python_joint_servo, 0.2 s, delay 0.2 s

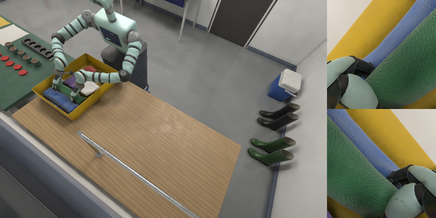R joints 75 40 -60 87 63 -87 91, 641 -103 829, 4 0 -100, 100 -3 4, 46, tips 12 10 104, 18 68 105, 3 69 105. L joints 76 37 -61 84 62 -85 88, 646 77 829, 4 0 -100, -100 3 -4, 46, tips 13 -10 105, 18 -69 106, 3 -69 105. Torso joints 177. Base. Camera 927 896 1832, -49 -20 -85, -51 85 10
right.servo_j([1.305, 0.696, -1.045, 1.522, 1.093, -1.523, 1.585])
right.gripper.move(0.046)
right.move_thumb(0.012, 0.010, 0.104)
right.move_index(0.018, 0.068, 0.105)
right.move_middle(0.003, 0.069, 0.105)
left.servo_j([1.333, 0.638, -1.059, 1.465, 1.085, -1.483, 1.533])
left.gripper.move(0.046)
left.move_thumb(0.013, -0.010, 0.105)
left.move_index(0.018, -0.069, 0.106)
left.move_middle(0.003, -0.069, 0.105)
torso.move(0.177)
base.move(0.000, 0.000, 0.000)

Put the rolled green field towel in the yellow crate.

right.servo_j([1.308, 0.696, -1.043, 1.518, 1.096, -1.522, 1.580])
right.gripper.move(0.057)
right.move_thumb(0.012, 0.004, 0.104)
right.move_index(0.018, 0.075, 0.105)
right.move_middle(0.003, 0.075, 0.105)
left.servo_j([1.337, 0.636, -1.057, 1.454, 1.087, -1.479, 1.524])
left.gripper.move(0.058)
left.move_thumb(0.013, -0.003, 0.105)
left.move_index(0.018, -0.075, 0.106)
left.move_middle(0.003, -0.075, 0.105)
